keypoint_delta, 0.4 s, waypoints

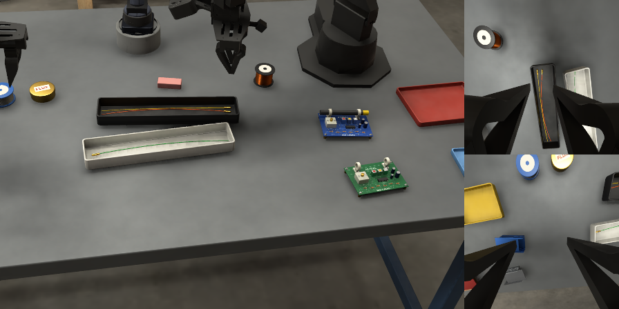R -369 653 832, -2 100 0, 99 2 12, 66. L 42 682 962, 2 100 1, -7 1 -100, 30. Camera 1657, 5 69 72, 100 -7 0

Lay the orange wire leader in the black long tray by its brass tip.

done
